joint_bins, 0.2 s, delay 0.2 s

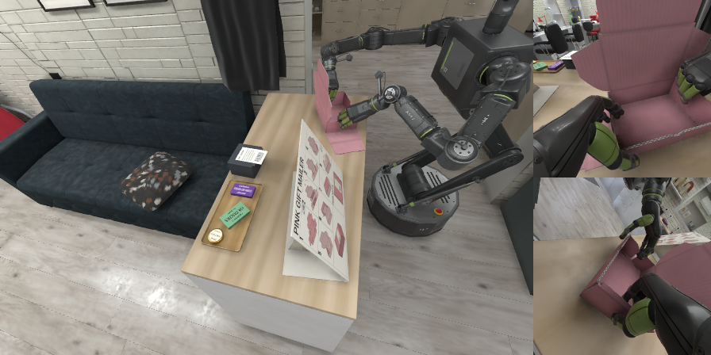R joints 79 29 -72 67 106 -74 -68, 571 -92 41, 16 4 -99, -13 99 2, 3, tips 17 31 124, 17 52 123, 6 46 61, -11 43 56, -22 42 51. L joints 61 45 -60 118 45 -70 87, 508 89 57, 9 -52 -85, -98 -18 0, 75, tips 15 0 124, 22 -91 125, 9 -89 125, -16 -92 121, -28 -94 108. Torso joints 363. Base. Camera 768 1011 761, 12 -65 -75, -99 -2 -13

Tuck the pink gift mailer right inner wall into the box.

128 128 128 129 128 128 129 1 128 128 128 128 128 128 128 128 128 128 128 128 128 128 128 128 128 128 128 128 128 128 210 128 128 128 128 128 128 126 127 127 129 127 128 128 128 128 128 128 128 128
